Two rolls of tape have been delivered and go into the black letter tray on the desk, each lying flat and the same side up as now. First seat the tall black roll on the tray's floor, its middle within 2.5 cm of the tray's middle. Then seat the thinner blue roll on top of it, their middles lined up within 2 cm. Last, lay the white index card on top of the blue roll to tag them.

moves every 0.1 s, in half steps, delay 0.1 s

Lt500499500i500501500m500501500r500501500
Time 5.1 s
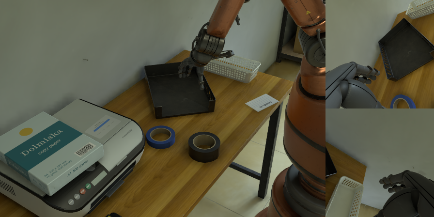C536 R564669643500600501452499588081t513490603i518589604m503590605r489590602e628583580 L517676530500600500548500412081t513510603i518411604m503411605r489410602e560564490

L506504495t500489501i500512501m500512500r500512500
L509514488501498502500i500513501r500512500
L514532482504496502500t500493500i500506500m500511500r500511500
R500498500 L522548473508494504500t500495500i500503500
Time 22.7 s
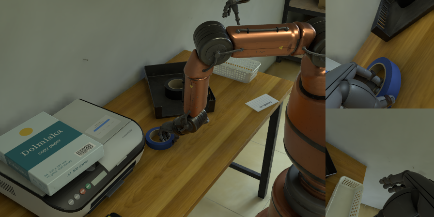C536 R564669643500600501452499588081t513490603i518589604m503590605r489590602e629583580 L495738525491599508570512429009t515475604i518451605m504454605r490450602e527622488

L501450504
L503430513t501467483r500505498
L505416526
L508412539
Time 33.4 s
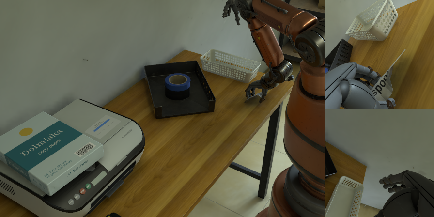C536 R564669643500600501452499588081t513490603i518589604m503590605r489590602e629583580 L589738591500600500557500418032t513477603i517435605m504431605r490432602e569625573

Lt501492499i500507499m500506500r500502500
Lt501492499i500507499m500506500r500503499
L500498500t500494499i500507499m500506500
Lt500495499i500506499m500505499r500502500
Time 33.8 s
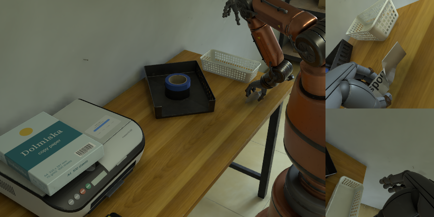C536 R564669643500600501452499588081t513490603i518589604m503590605r489590602e629583580 L589738591500600500557500418016t514469602i517443604m504438605r490434602e569625573

L500496500t500494498i500504499m500504499r500502500
L500494500t500494498i500503499m500503499
L500494500t499507504i500499502m500503501r500505500
Lt499512504i500494502
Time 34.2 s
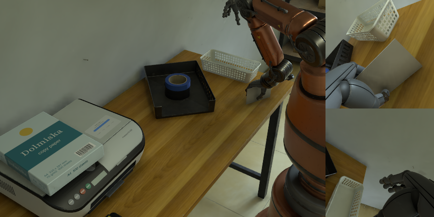C536 R564669643500600501452499588081t513490603i518589604m503590605r489590602e629583580 L589737591500600500557501418003t514462600i517449603m504443604r490437602e569624572

Lt499512504m500502502r500504500
Lm500504500r500504500
Lm500505500r500504500
L500498500m500505500r500504500
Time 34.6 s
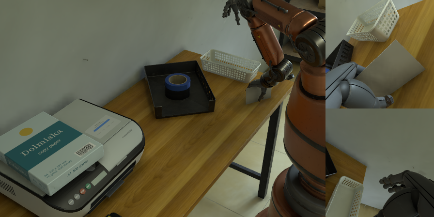C536 R564669643500600501452499588081t513490603i518589604m503590605r489590602e629583580 L589737591500600500557500418016t513474605i517443605m504446605r490442602e569624572

L500496500m500505500r500504500
Lm500505500r500504500
L500496500m500505500r500504500
L500494500m500505500r500504500
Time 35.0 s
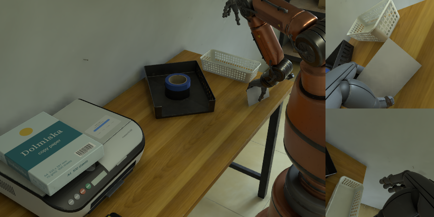C536 R564669643500600501452499588081t513490603i518589604m503590605r489590602e629583580 L589737591500600500557500418014t513475605i517443605m504453605r490447602e569623572

Lt500495499i500501500m500501500r500505500
L502496499t501488497i500505499m500501499r500505500
L500494500t500494500i500504500m500502500r500504500
Li500504500r500504500
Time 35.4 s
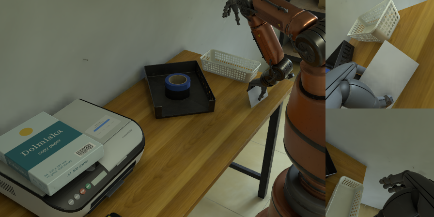C536 R564669643500600501452499588081t513490603i518589604m503590605r489590602e629583580 L589736591500600500557500418007t513470604i517444605m504456605r490453602e569622572

Lt499499501i500503501r500504500
Lt500496500i500504500
Lt500499500i500505500
Li500506500
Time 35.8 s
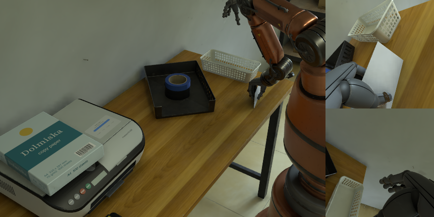C536 R564669643500600501452499588081t513490603i518589604m503590605r489590602e629583580 L589735591500600500557500418002t513467605i517449606m504457606r490457602e569622572

Lt500497499i500501500m500502499r500502500
Lt501489496i500502498m500503498
Lt502483493i500505497m500505497
Lt502482493i500508497m500506497
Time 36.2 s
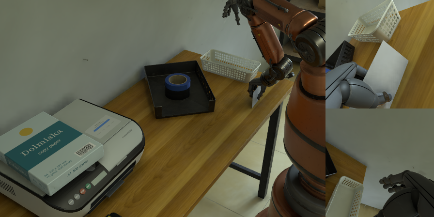C536 R564669643500600501452499588081t513490603i518589604m503590605r489590602e629583580 L589735591500600500557500418000t513466605i517451605m503458606r490459602e569622572

hold
Lt501485494m501507497
L502498499m502507496
hold
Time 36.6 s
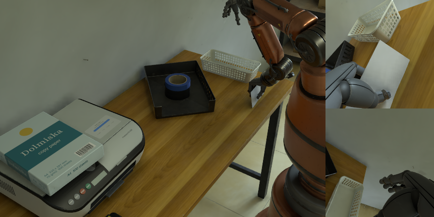C536 R564669643500600501452499588081t513490603i518589604m503590605r489590602e629583580 L589735591500600500557500418000t513464604i518451605m502457606r490459602e569622572

hold
hold
L500486500
L500468500
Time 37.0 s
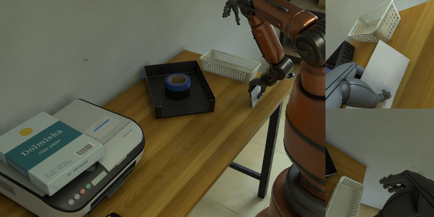C536 R564669643500600501452499588081t513490603i518589604m503590605r489590602e629583580 L589735591500600500557500418000t514464604i518452605m505457606r490459602e569622572

L500446500
L500428500
L500410500
L496400501
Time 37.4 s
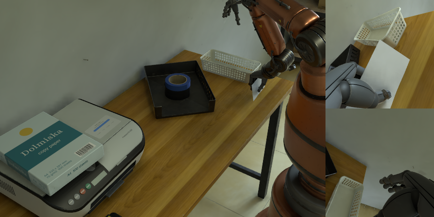C536 R564669643500600501452499588081t513490603i518589604m503590605r489590602e629583580 L589724591500600501557501418000t514464604i518452605m505457606r490459602e569611570

L475404504504500505500
L451418508511500507500e478426443
L421452513516502510500e458466449
L403484515518502514500t499486494i499508497m499508496
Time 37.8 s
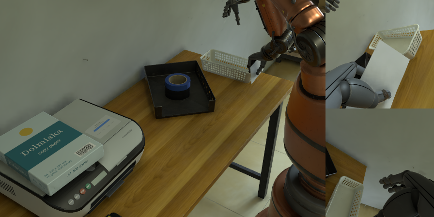C536 R564669643500600501452499588081t513490603i518589604m503590605r489590602e629583580 L584704592497600504557505418000t514464604i518452605m505457606r490459602e568591560

L394498517521502514500
L394500517522502515500
L394500517522500515500
L396502516521500514500
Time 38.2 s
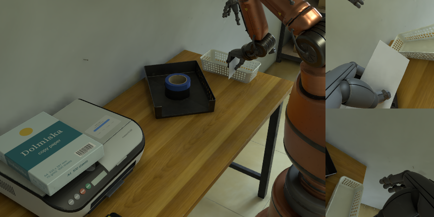C536 R564669643500600501452499588081t513490603i518589604m503590605r489590602e629583580 L561702596487597519554523419000t513464604i517451605m503457606r490459602e557592553

L396502516522502515500
L396502516522502515500
L396502516523502513500
L396502516523502513500
